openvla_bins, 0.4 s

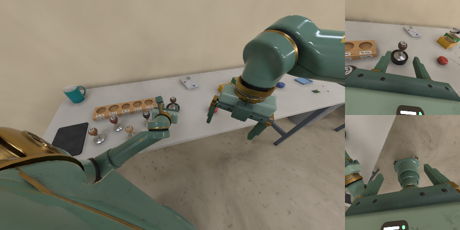R 171 35 346, 0 68 74, 87 37 -34, 110. L -14 -42 587, 17 -45 88, 98 13 -12, 60. Camera 523, 0 -67 -74

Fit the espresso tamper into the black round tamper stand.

done
